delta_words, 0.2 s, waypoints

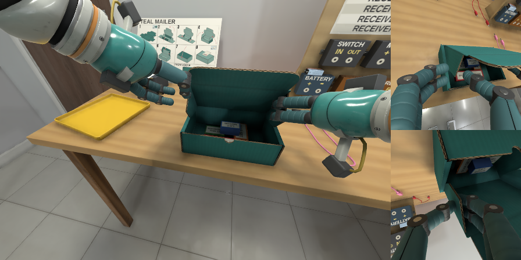R 182 156 257, -19 50 85, -97 -24 -7, 0, tips 0 -7 145, 12 7 147, -12 9 146. L -38 121 270, 50 68 54, 86 -31 -40, 22, tips 0 20 146, 12 -19 146, -12 -20 146. Base. Head 12 38. Camera 271, 0 62 79, 100 0 0

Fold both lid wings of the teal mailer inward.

R down 3 tipaway 0t500513494i500486493m500486494 L left 20 up 12 away 3 tipaway 0 open 10t500509500i500491500m500492500 B500500500 E499500
